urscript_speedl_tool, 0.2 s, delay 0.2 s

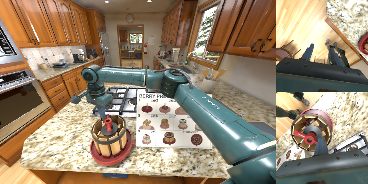R -174 316 343, 0 100 -1, -89 0 45, 0. L -512 252 106, -1 100 -2, 89 2 45, 52. Base. Camera 523, 0 48 88, 100 0 0

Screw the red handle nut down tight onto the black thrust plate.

speedl(in_tool([0.027, -0.083, -0.010, 0.00, -0.01, -0.58]), a=5) # right
rq_move(157) # right
speedl(in_tool([0.000, 0.000, 0.000, 0.00, 0.00, 0.00]), a=5) # left
rq_move(134) # left
set_base([0.000, 0.000, 0.00])
